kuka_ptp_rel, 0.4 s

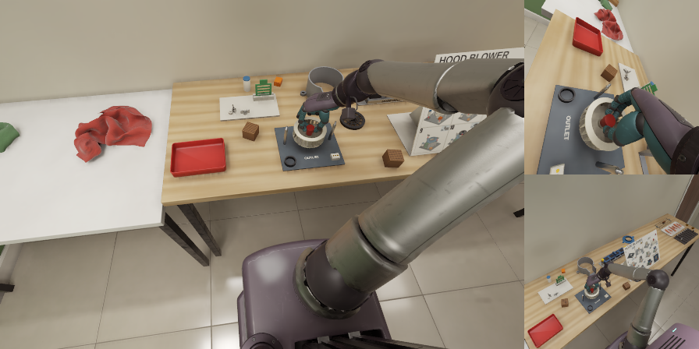R joints 61 37 49 101 13 47 -88, 503 -75 78, 0 0 -100, 50 87 0, 18, tips 14 30 124, 24 63 125, 6 63 124, -10 42 56, -22 42 51. Torso joints 656. Base. Camera 9 142 647, 51 -6 -86, -13 -99 0

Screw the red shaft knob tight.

PTP_REL {A1 -12.72, A2 -12.88, A3 -12.94, A4 11.33, A5 6.19, A6 -22.28, A7 30.36}
GRIP(2.4)
SET_thumb({thumb_x 4.8, thumb_y 24.6, thumb_z -21.7})
SET_index({index_x -2.2, index_y -16.2, index_z -8.4})
SET_middle({middle_x -1.1, middle_y -15.0, middle_z -8.2})
SET_ring({ring_x 0.2, ring_y 1.0, ring_z -0.1})
